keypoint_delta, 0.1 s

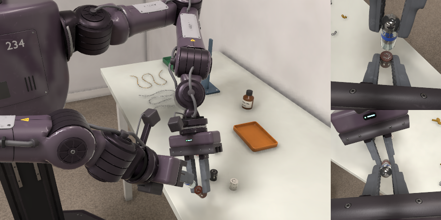R 39 466 487, 60 65 46, 77 -34 -53, 18. L 80 523 516, 12 79 -60, -82 41 39, 19. Camera 594, 0 53 85, 100 -1 0

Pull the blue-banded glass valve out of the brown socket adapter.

R495495498514494492487506510 L500500500515493493484508507
